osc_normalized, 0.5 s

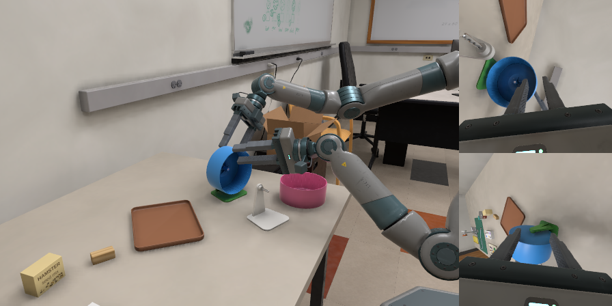R 826 126 125, 27 63 -73, -35 -64 -68, 72. L 764 227 153, 98 -8 -19, 20 37 91, 36. Camera 493 1130 487, 30 -90 -33, -95 -31 -1

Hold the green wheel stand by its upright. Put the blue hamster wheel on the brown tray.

[0.072, 0.164, -0.186, 0.000, 0.000, 0.000, -0.12, 0.213, -0.017, -0.040, 0.000, 0.000, 0.000, 0.44]
